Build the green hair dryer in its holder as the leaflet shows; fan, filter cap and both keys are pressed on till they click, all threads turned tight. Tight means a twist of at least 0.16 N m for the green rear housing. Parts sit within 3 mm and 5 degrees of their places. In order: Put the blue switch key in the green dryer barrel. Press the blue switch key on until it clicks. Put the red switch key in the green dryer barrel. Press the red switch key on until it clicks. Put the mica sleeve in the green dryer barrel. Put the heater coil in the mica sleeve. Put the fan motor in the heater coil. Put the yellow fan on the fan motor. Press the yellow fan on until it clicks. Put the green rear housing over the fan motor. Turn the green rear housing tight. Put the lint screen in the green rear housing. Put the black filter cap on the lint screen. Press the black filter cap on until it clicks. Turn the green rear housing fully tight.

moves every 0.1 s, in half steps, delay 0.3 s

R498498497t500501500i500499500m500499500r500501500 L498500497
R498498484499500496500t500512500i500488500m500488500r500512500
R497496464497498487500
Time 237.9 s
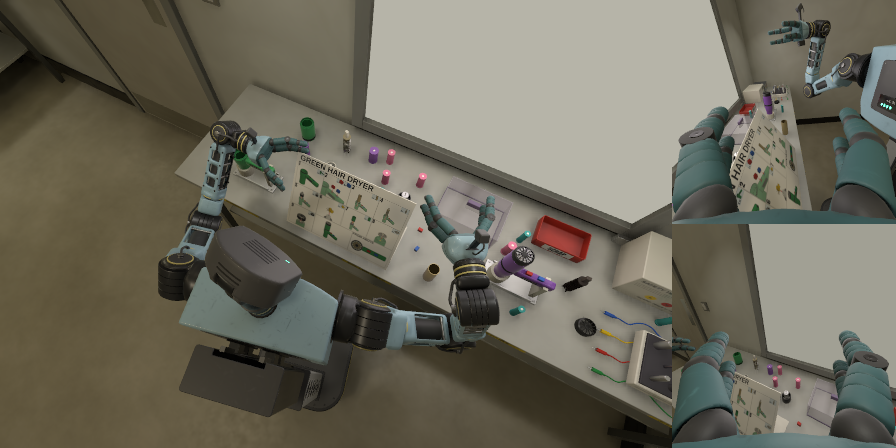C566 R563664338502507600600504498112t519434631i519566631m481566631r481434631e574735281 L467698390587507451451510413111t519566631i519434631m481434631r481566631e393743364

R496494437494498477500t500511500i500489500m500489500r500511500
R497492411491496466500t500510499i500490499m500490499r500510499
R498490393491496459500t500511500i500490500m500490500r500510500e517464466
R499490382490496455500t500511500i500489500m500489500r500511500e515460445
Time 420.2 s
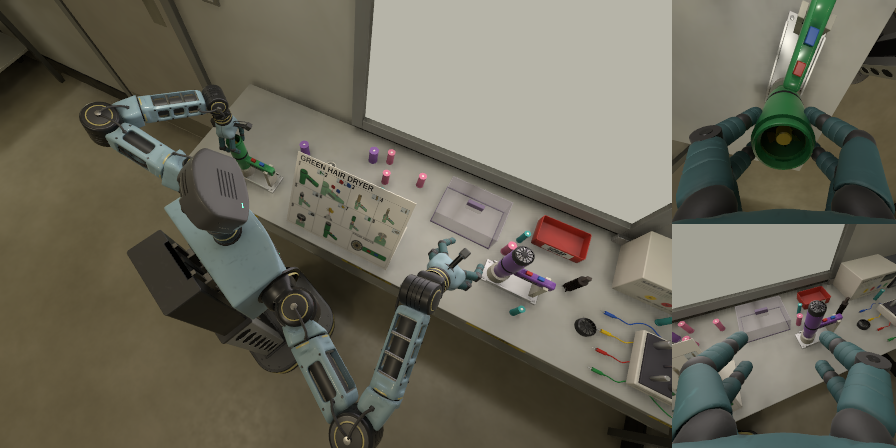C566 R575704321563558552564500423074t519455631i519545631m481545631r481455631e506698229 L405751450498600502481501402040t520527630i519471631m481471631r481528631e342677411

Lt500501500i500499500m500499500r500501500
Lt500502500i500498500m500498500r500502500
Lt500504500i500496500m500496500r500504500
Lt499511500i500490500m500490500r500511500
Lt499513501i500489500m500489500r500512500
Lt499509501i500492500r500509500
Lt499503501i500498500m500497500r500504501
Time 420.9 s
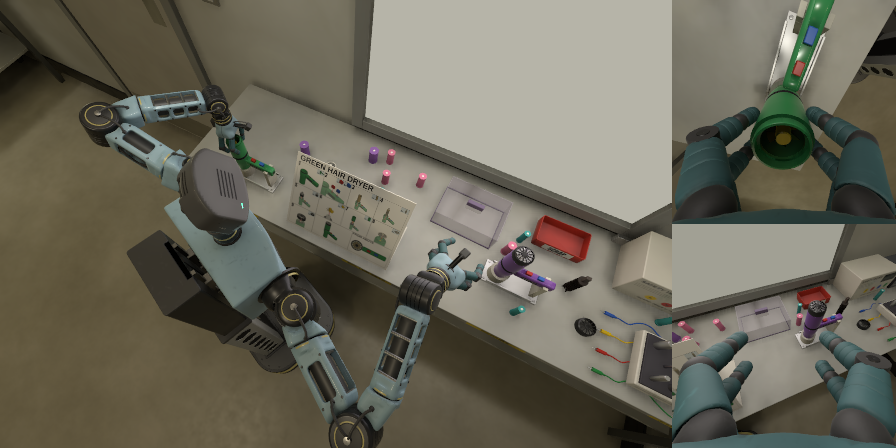C566 R575704321563558552564500423074t519455631i519545631m481545631r481455631e506698229 L405751450498600502480501402048t520531630i519467631m481467631r481531631e342677411

Lr500501500
Lm500501500
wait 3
Lt500504501i500496501m500496501r500504501
Lt500513502i500487502m500488502r500513502
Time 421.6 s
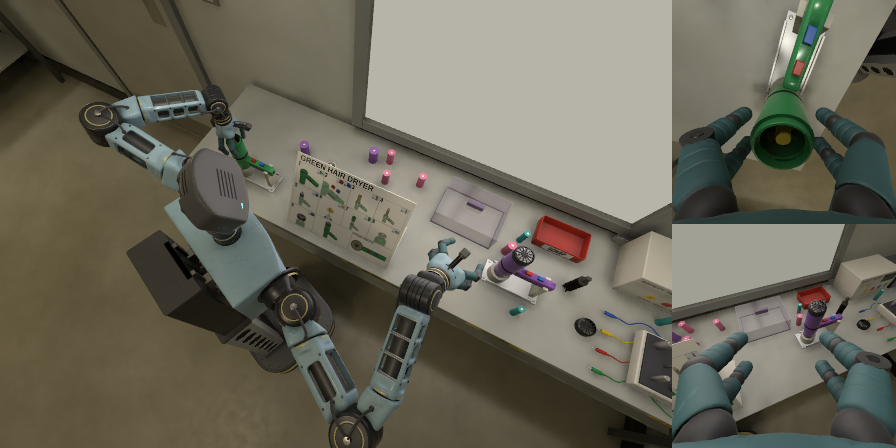C566 R575704321563558552564500423074t519455631i519545631m481545631r481455631e506698229 L405751450498600502480501402065t518541631i519459631m481459631r481541631e342677411

Lt500520500i500480501m500480501r500521501
Lt500521498i500479499m500479499r500521499
Lt500514498
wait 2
Lr500502500
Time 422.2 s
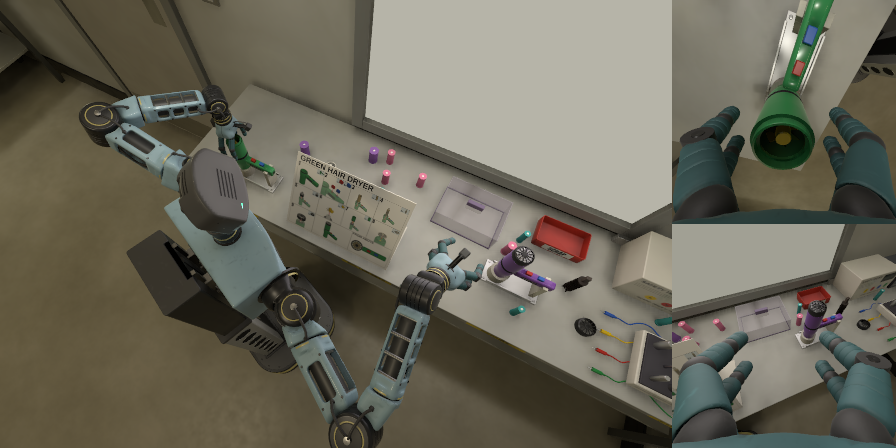C566 R575704321563558552564500423074t519455631i519545631m481545631r481455631e506698229 L405751450498600502480501402101t518559632i519442633m481442633r481558632e342677411

hold
Le511470497
Le524440495
Le538416492
Le548410491
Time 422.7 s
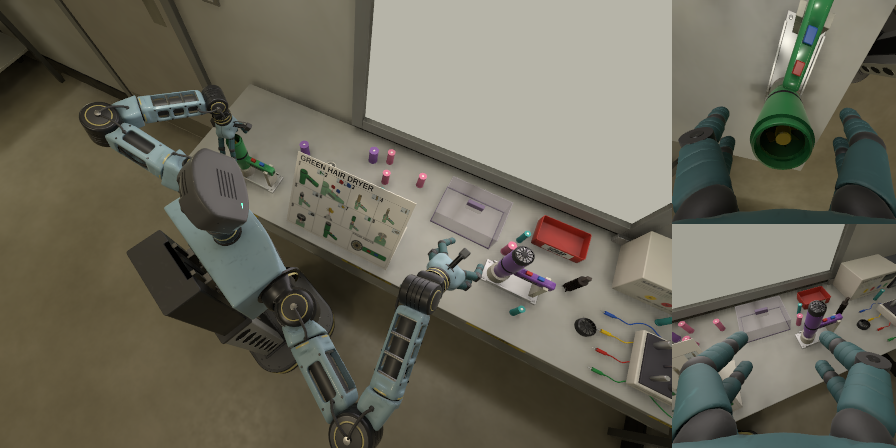C566 R575704321563558552564500423074t519455631i519545631m481545631r481455631e506698229 L405751450499600502480501402111t518566631i519435631m481435631r481566631e342677411

Le557408489
Le566410488
Le570416489
Le557440491
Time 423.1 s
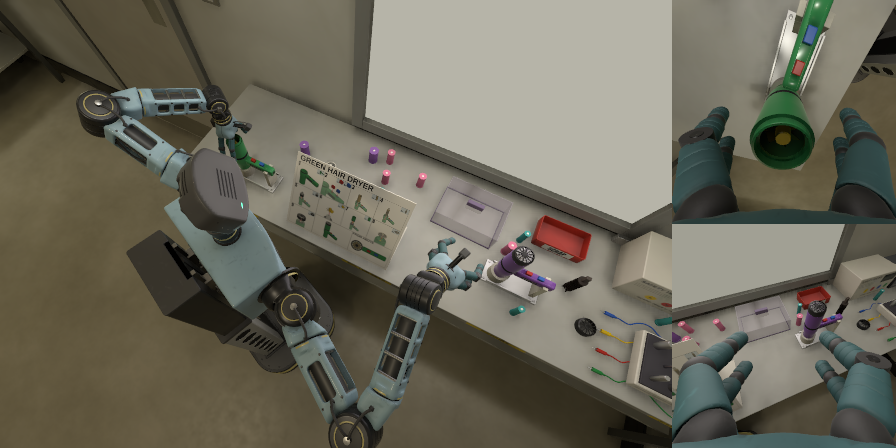C566 R575704321563558552564500423074t519455631i519545631m481545631r481455631e506698229 L405751450498600502480501402111t518566631i519435631m481435631r481566631e347666410

hold
hold
hold
hold
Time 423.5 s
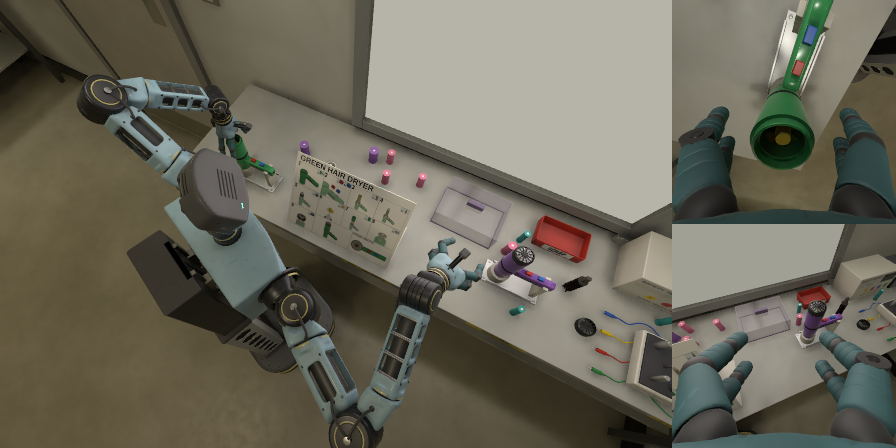C566 R575704321563558552564500423074t519455631i519545631m481545631r481455631e506698229 L405751450498600502480501402111t518566631i519435631m481435631r481566631e358653409

hold
L501496498
L501478498e485506487
L499454498e469514477
L498432499e455526468
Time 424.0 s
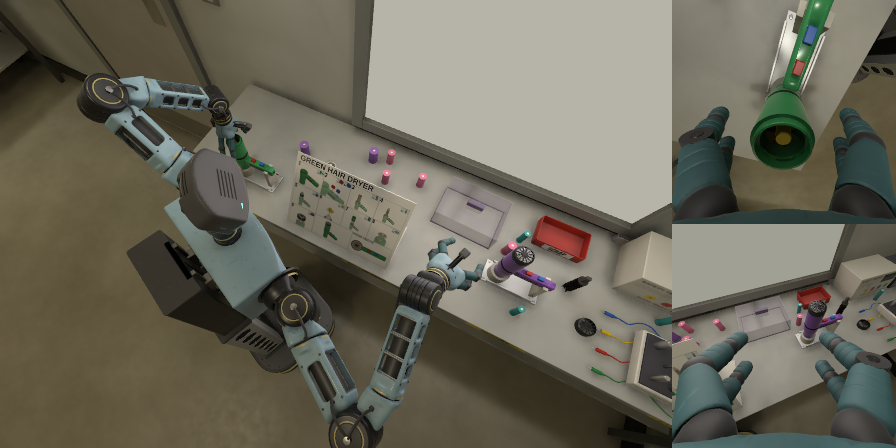C566 R575704321563558552564500423074t519455631i519545631m481545631r481455631e506698229 L405751450498600502480501402111t518566631i519435631m481435631r481566631e359651408

L502422499t500494500i500506500m500506500r500494500e449538475
L523438500497502495500t500488500i500512500m500512500r500488500e453554503
L549462502497502489500t500488500i500512500r500488500e470554533
L580500504494504484500t500489500i500511500m500511500r500489500
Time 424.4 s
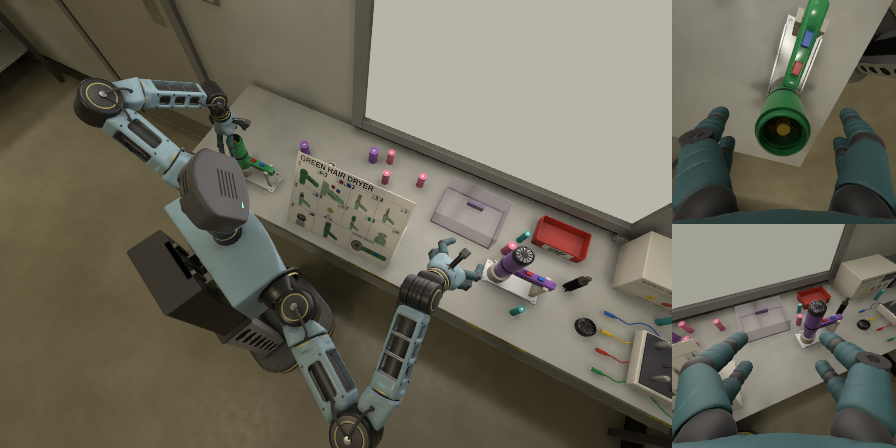C566 R575704321563558552564500423074t519455631i519545631m481545631r481455631e506698229 L405745450499600502480502402111t518566631i519435631m481435631r481566631e355653405

L602530506493506479500t500489500i500511500m500511500r500489500
L615550506492506477500t500489496i500511497m500511498r500489498
L619558505493506475500t500489491i500511492m500511493r500489494
L620560503493506473500t500485484i500513486m500512487r500488487
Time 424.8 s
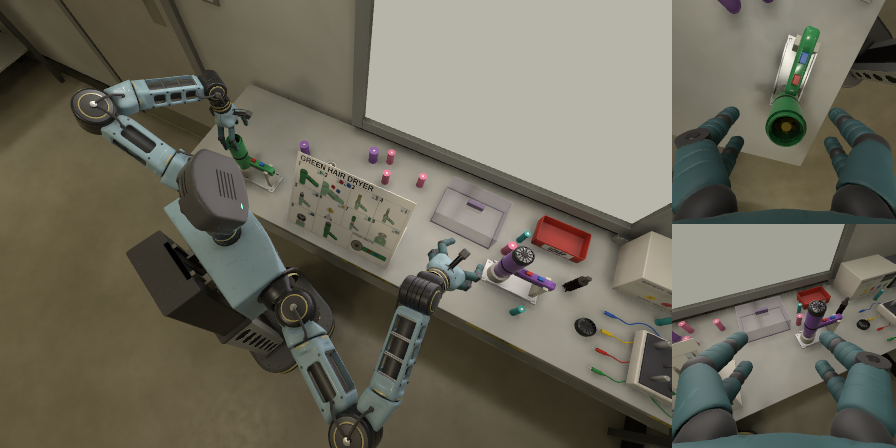C566 R575704321563557552564500423074t519455631i519545631m481545631r481455631e506698229 L412737450503600501479501402090t518553631i519447631m481446631r481554631e350661408

L620560501494506471500t500485484i500516483m500516483r500484483
L620560501494506471500t500488487i500513486m500513485r500486485
L622560502493508473500t500491492i500510490m500510489r500489489
L621560506493506473500t500492496i500508494m500508493r500492493
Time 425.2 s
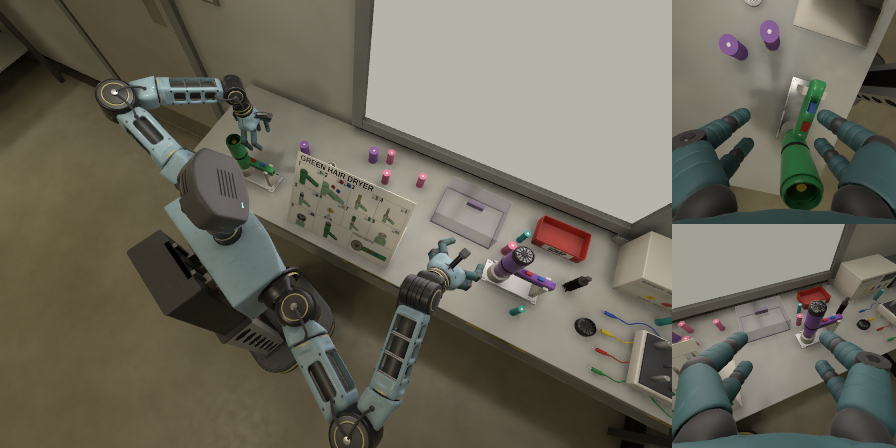C566 R575704321563558552564500423074t519455631i519545631m481545631r481455631e506698229 L431746451515599495475499403062t518538623i519460625m481459626r481541627e355671425

L619560507493504473500t500497498i500508496m500508496r500492496
L619560507494502471500t500496499i500504498m500505498r500493498
L622560504493504473500t500497500i500504499m500502499r500498499
L625560500495506474500t500498499i500502498m500502498r500498498
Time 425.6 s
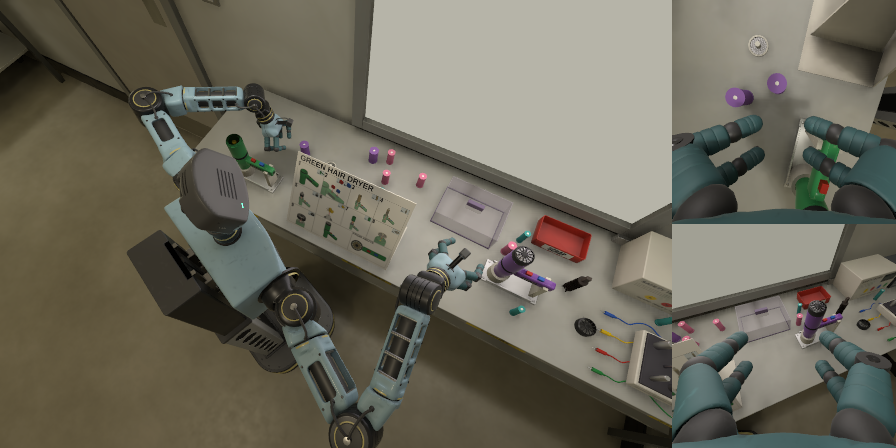C566 R575704321563558552564500423074t519455631i519545631m481545631r481455631e506698229 L452756451529595490470499405033t518524610i519474611m481474611r481526612e362696439

L625560500495506474500t500495498i500508496m500508496r500493496
L620558501495506474500t500498499i500503498m500503498r500496498
L612556501495506476500t500496498i500506497m500506497r500493497
L591546501497504480500t500501501i500498502m500498502r500502502
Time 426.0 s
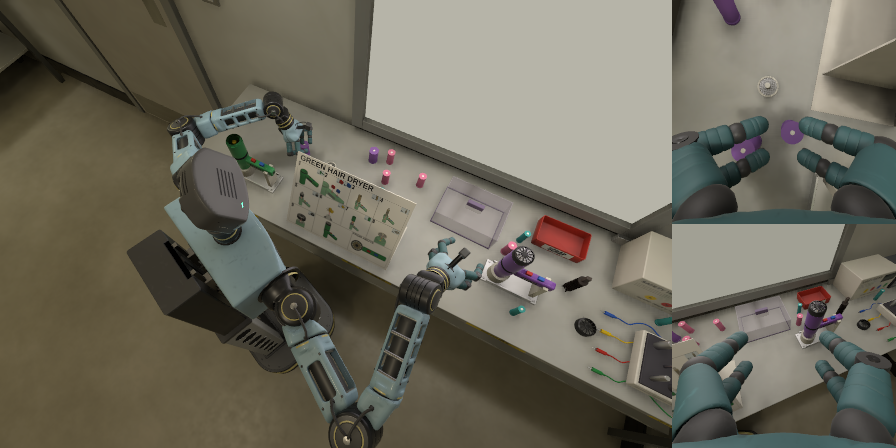C566 R575704321563558552564500423074t519455631i519545631m481545631r481455631e506698229 L471765452542589484468498405024t518520609i519479609m481478609r481521609e375727440

L569536499498504485500
R508504515 L486504506498500506500 B500500499
B501499499
R518514516 L483506493497500510500 B501499500
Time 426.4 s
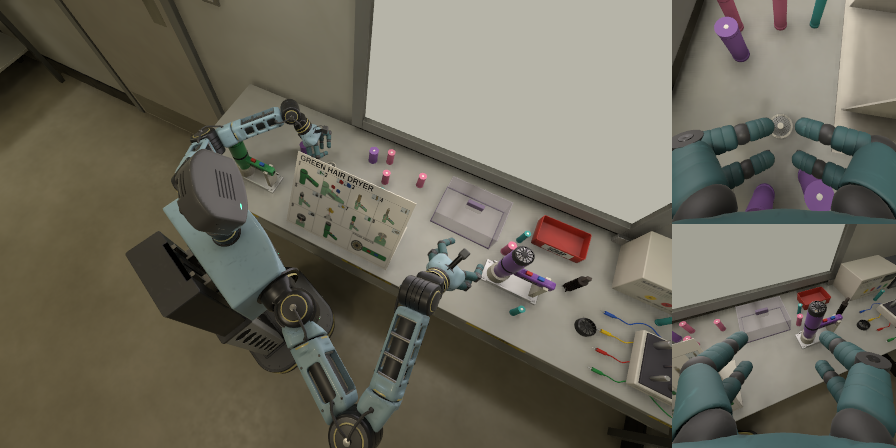C566 R573703320563557553564500423074t519455631i519545631m481545631r481455631e506698230 L488772452554582481466501406016t518517607i519484606m481484606r481515607e389736439

hold
hold
L512502510499500496500e503494503
Le509488507
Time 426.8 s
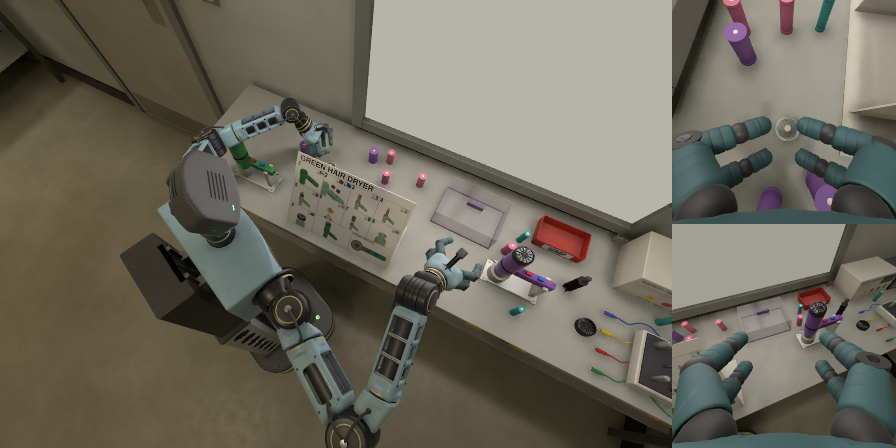C566 R573703321563557552564500423074t519455631i519545631m481545631r481455631e507697230 L489772454554582481466501406021t518519609i519481609m481481609r481519609e390736439

Le505482510
L490500499499500502500e494502498 B500500500
hold
hold
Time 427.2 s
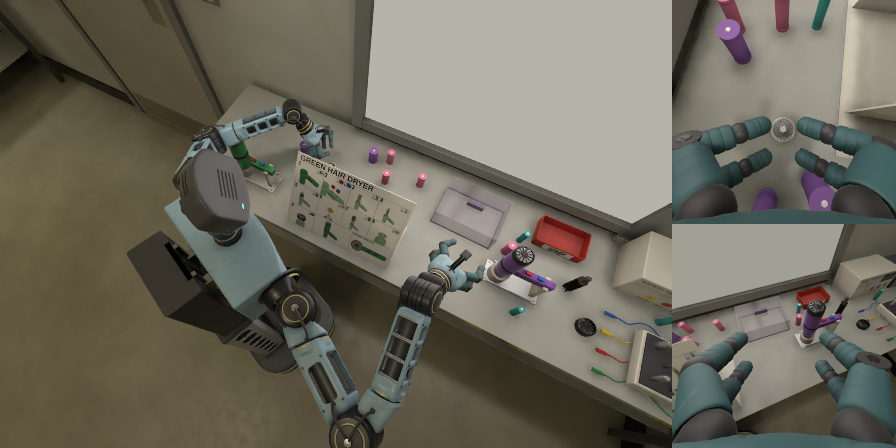C566 R575704321563557552564500423074t519455631i519545631m481545631r481455631e506697229 L490772453553583481465500406021t518519609i519481609m481481609r481519609e389735439

hold
hold
hold
hold
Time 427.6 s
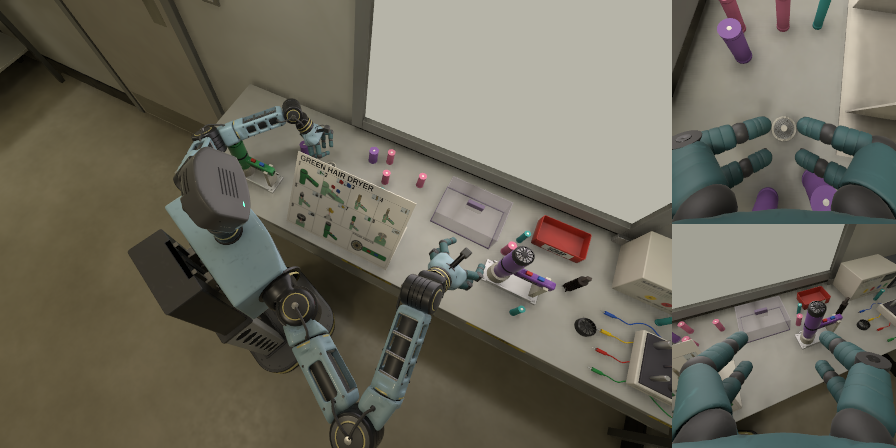C566 R575704321563558552564500423074t519455631i519545631m481545631r481455631e506698229 L489772454552583481465500406021t518519609i519481609m481481609r481519609e388735439

L501500498e494472515
Le488446528
Le486426535
L496500501e489424532
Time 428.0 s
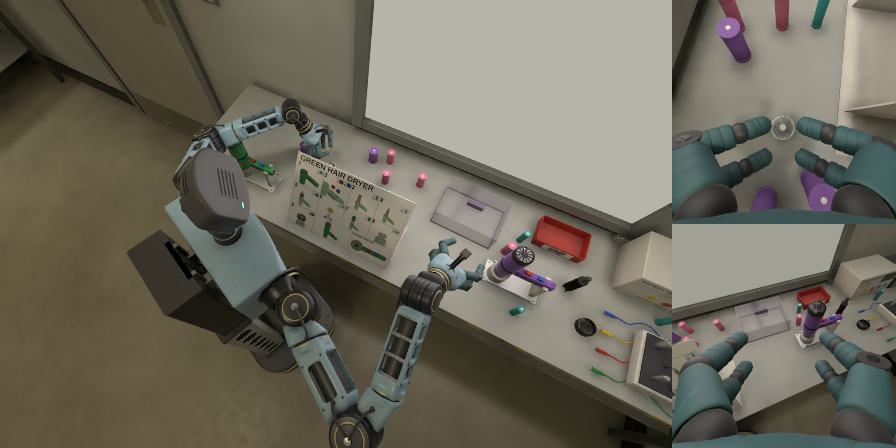C566 R575704321563558552564500423074t519455631i519545631m481545631r481455631e506698229 L489772453552583481465500406021t518519609i519481609m481481609r481519609e388735439

Le492426527
L496500501500500500500e498434522
Le501438519
Le505438518
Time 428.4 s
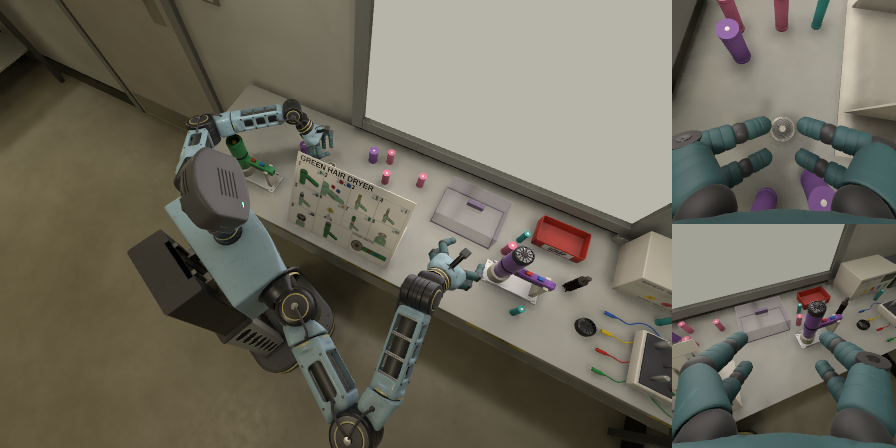C566 R575704321563558552564500423074t519455631i519545631m481545631r481455631e506698229 L489772453552583481465500406021t518519609i519481609m481481609r481519609e386726444

Le506442514
Le507442512
Le514448510
Le516448509
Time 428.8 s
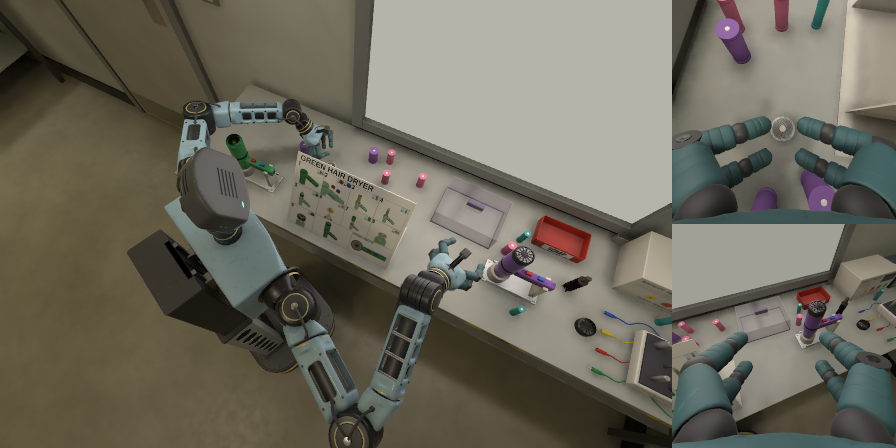C566 R575704321563558552564500423074t519455631i519545631m481545631r481455631e506698229 L489772453552583481465500406021t518519609i519481609m481481609r481519609e386715447

Le516444509
Re503504503 Le519444506
Re504508501 Le522444504
hold
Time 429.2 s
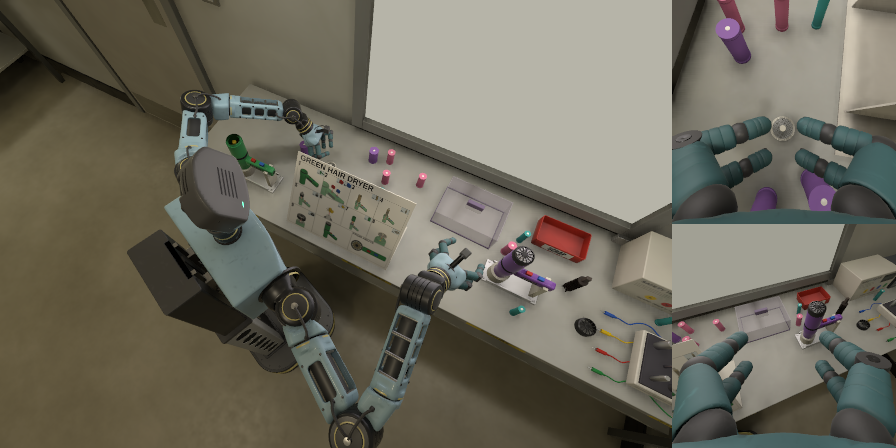C566 R575704321563558552564500423074t519455631i519545631m481545631r481455631e506697229 L489772453552583481465500406021t518519609i519481609m481481609r481519609e388706449

hold
hold
hold
hold
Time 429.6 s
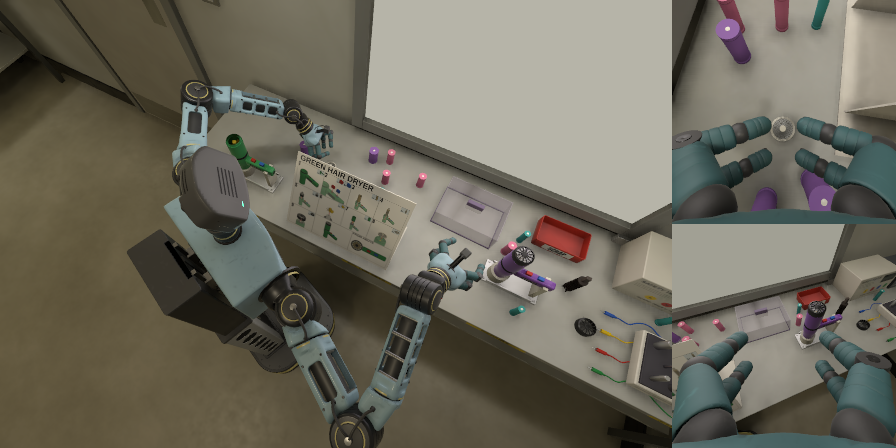C566 R575704321563558552564500423074t519455631i519545631m481545631r481455631e506698229 L489772453552583481465500406021t518519609i519481609m481481609r481519609e391697450

L510514495499504498500
L521530492497508495500
L532546488498512493500
L535554487498512491500
L526558489
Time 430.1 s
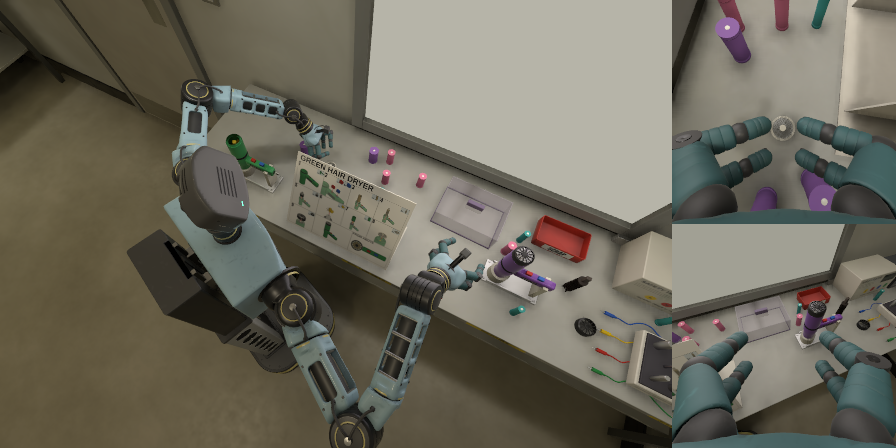C566 R575704321563558552564500423074t519455631i519545631m481545631r481455631e506698229 L489773453552583480465500406021t518519609i519481609m481481609r481519609e391697450

L515558492499504496500e531530501
Re499498502 L505554497e527526499
L501550498e523524498
L498538499501500498500e517520499
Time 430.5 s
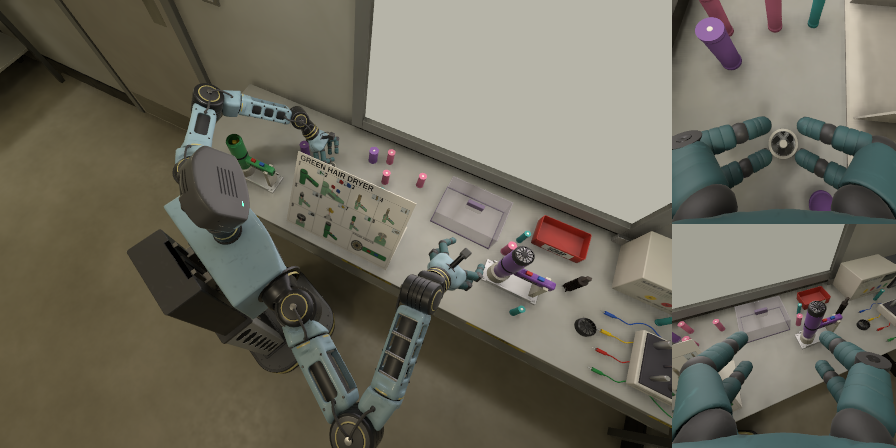C566 R575704321563558552564500423074t519455631i519545631m481545631r481455631e506698229 L495781451554581476459500409021t518519609i519481609m481481609r481519609e398702451

L498530499
L498518499
L498508499
hold
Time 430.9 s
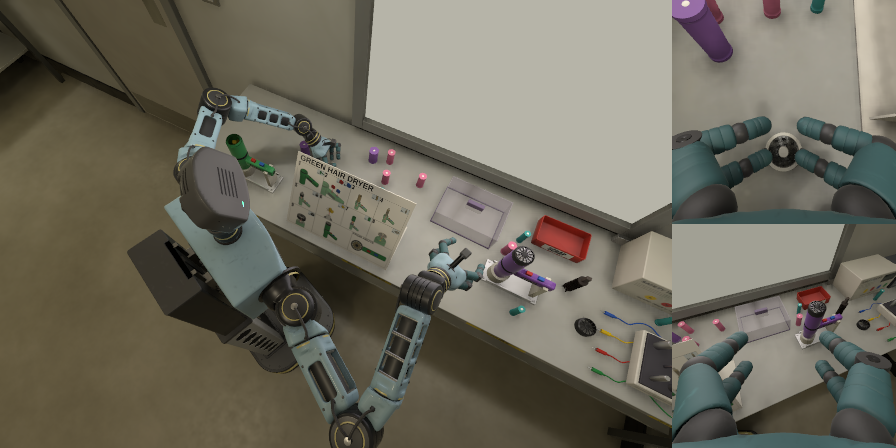C566 R575704321563558552564500423074t519455631i519545631m481545631r481455631e506697229 L496790451554580475458500409021t518519609i519481609m481481609r481519609e402706450

hold
Lt500495500i500505500m500505500r500495500
hold
Lr500495500
Lt500495500i500505500m500505500r500495500
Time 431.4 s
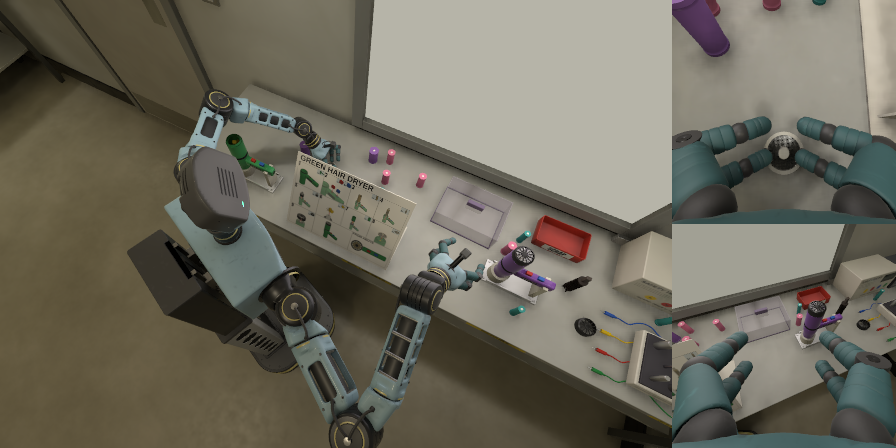C566 R575704321563558552564500423074t519455631i519545631m481545631r481455631e506697229 L496792451555580475458500409021t518519609i519481609m481481609r481519609e402707450

Lt500495500i500505500m500505500r500495500
Li500505500m500505500r500495500
Lt500495500i500505500m500505500r500495500
Lt500495500i500505500m500505500r500495500
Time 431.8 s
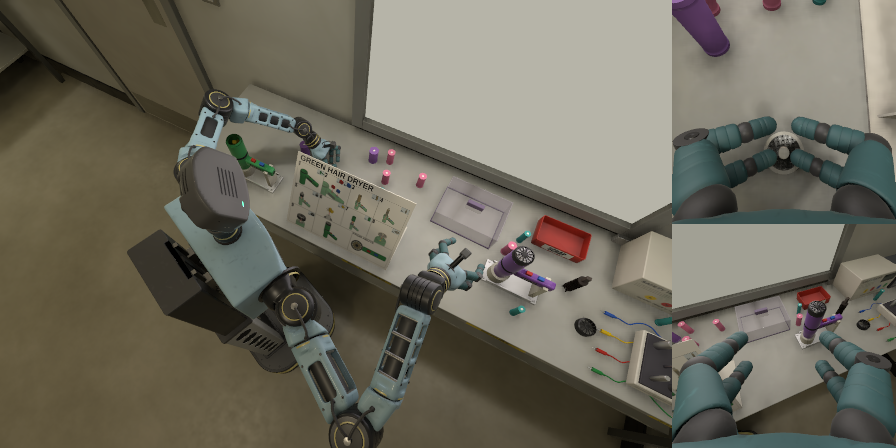C566 R575704321563558552564500423074t519455631i519545631m481545631r481455631e506697229 L496792451555580475458500409010t518513609i519486609m481486609r481514609e402707450

Lt500495500i500505500m500505500r500495500
Lt500499499i500502499m500503498r500497498
Lt500499498i500503497m500505496r500495496
Lt500501499i500501498m500502497r500497497
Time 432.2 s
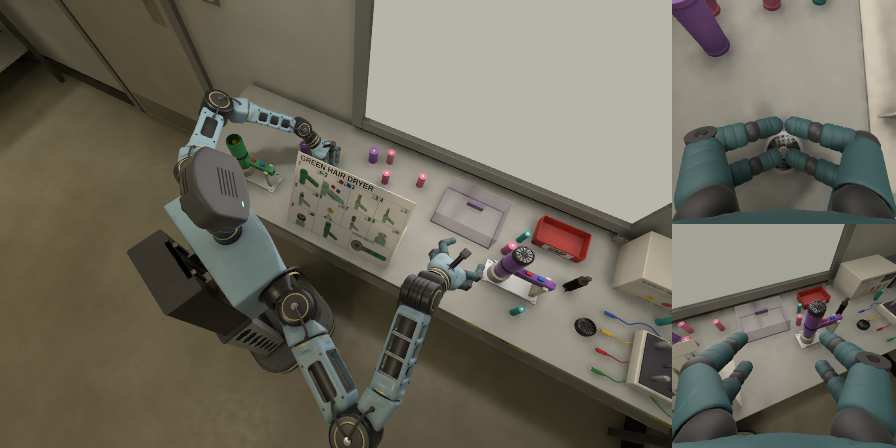C566 R575704321563558552564500423074t519455631i519545631m481545631r481455631e506697229 L496792451555580475459500409000t518507609i519492609m481491609r481509610e402707450

hold
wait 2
L496476499t500497497i500504496m500507495r500494495
L493452502500498500500t500491492i500513488m500516486r500485486
L479422508500490500500t500489490i500516485m500519483r500482482
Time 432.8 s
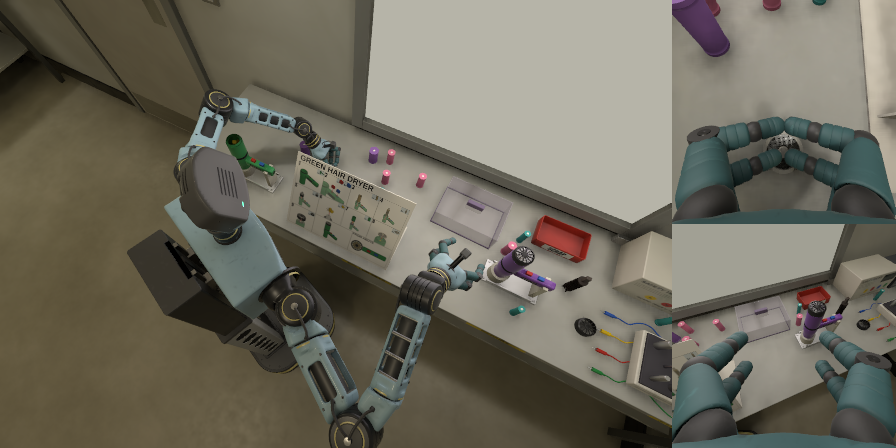C566 R575704321563558552564500423074t519455631i519545631m481545631r481455631e506697229 L496792451555580475458500409000t518507609i519493608m481490609r481508610e402707450

L460408516500480500500t500493495i500511491m500515487r500485487
L437400524500470500500t500497498i500505496m500511492r500489492
L421402536500462500500t500501500i500500499m500506495r500494495
L408410546498458499500t500504501i500496501m500503498r500498498
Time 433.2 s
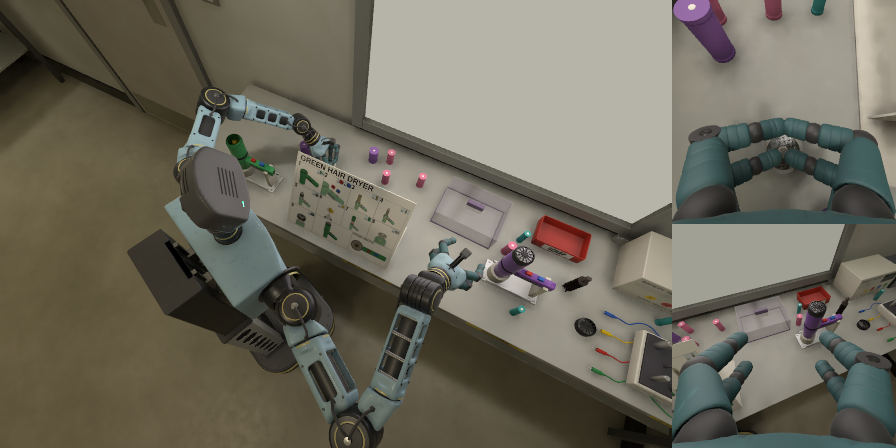C566 R575704321563558552564500423074t519455631i519545631m481545631r481455631e506698229 L495786452555580476460500408000t518505606i519495606m481490609r481508609e399703450

L399422556498456499500t500503501
L395430561498456499500
L392436565500456500500t500495496i500508494m500511491r500489491
L391436567500456500500t500489490i500516485m500519482r500481482
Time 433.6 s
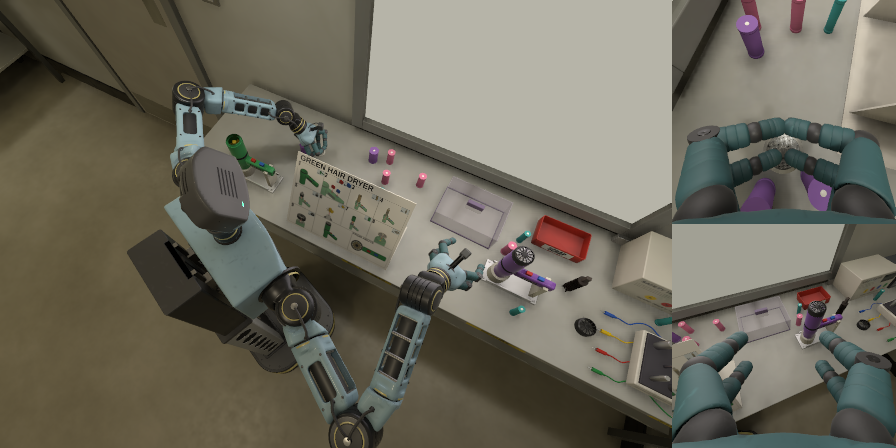C566 R575704321563558552564500423074t519455631i519545631m481545631r481455631e506698229 L483770457559580488478501402000t518507607i519494607m481490609r481509609e382696448

L391438567499456502500t500486487i500519480m500523475r500478475
L391438567499456502500t500490491i500515485m500522477r500479477
L391438567499456502500t500493495i500510491m500519482r500481482
L389438568499456502500t500497498i500506495m500515487r500485487e448530448
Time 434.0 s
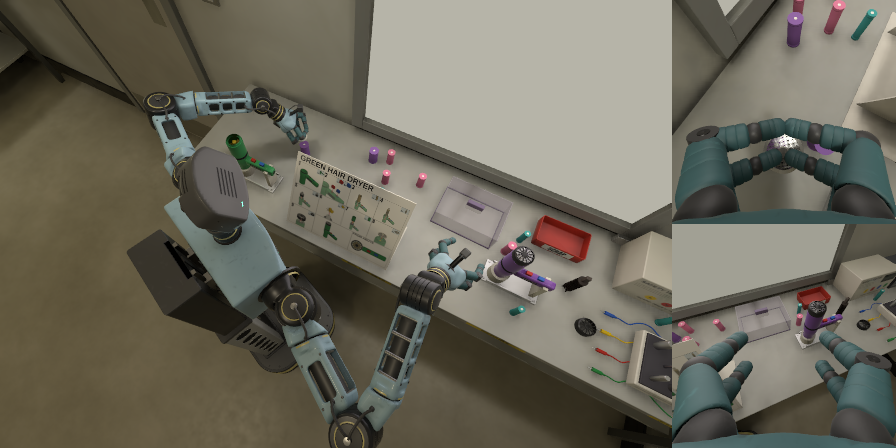C566 R575704321563558552564500423074t519455631i519545631m481545631r481455631e506697229 L467759468561579502503500400000t518506605i519495605m481491609r481509609e363700440

L389436568500456500500t500500499i500502498m500511491r500489491e459532453
L389438568499456502500t500503501i500497501m500507495r500493495
L391436567500456500500t500505503i500493503m500502498r500498498
L391438567501456502500
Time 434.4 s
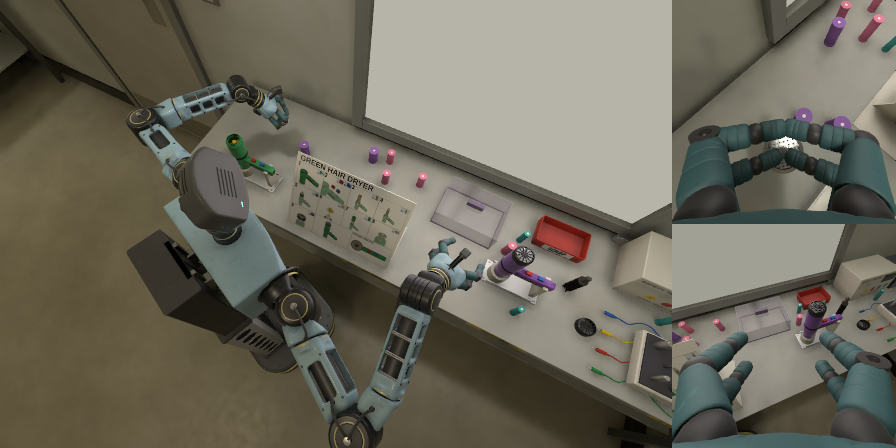C566 R575704321563558552564500423074t519455631i519545631m481545631r481455631e506698229 L449749480558580516527500404000t518506605i519496604m481491609r481509609e352705431

L391438567501456502500t500499500i500501500m500507495r500493495
L391436567501456502500t500491493i500512491m500515487r500485487e491508487
L391436567500456500500t500486487i500520481m500522477r500478477
L394438565500456500500t500488489m500522476r500478476
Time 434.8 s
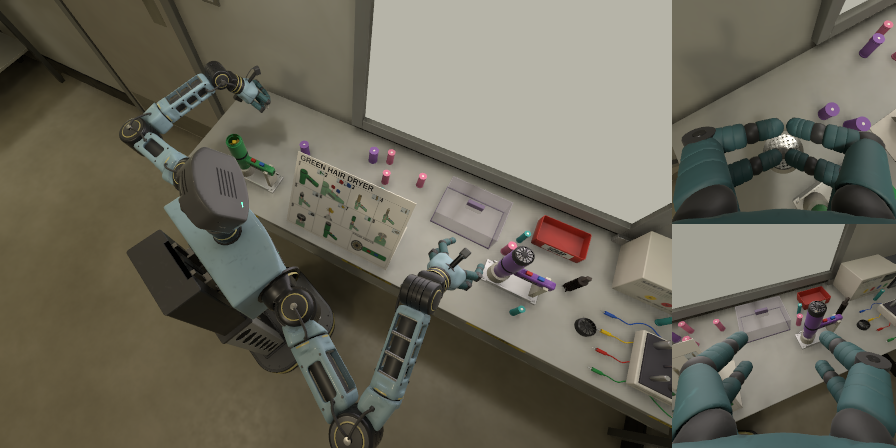C566 R575704321563558552564500423074t519455631i519545631m481545631r481455631e506698229 L432738492553580530550499413003t519510607i519491606m481491609r481509609e347709425

L399442563500458500500t500493494i500511490m500520480r500480480
L417450551499466502500t500496497i500507495m500517485r500483484
L437462538501474502500t500499499i500502498m500513489r500487489
L460476522501484502500t500502501i500498501m500509493r500491493
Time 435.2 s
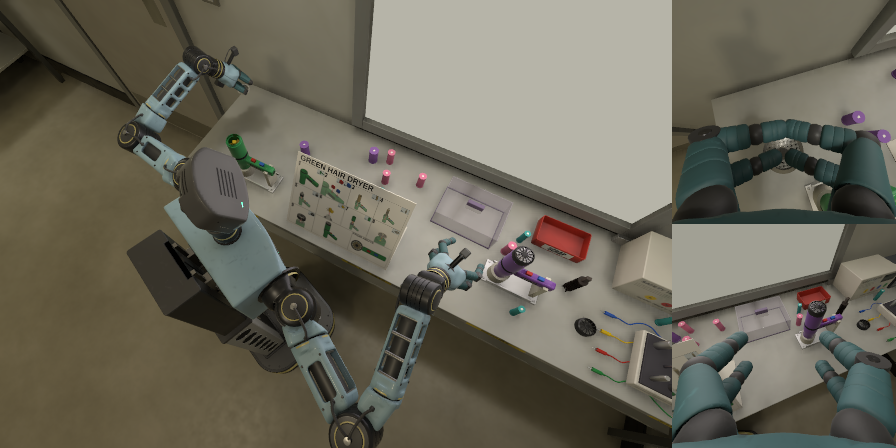C566 R575704321563558552564500423074t519455631i519545631m481545631r481455631e506698229 L415728503544580542569499428000t519506604i519496602m481491609r481509609e346709423

L480488511t500504503i500494503m500505497r500495497
Lt500505503i500493504m500502498r500497498
Lt500504503m500502499
Lt500496497i500506496m500511492r500489491
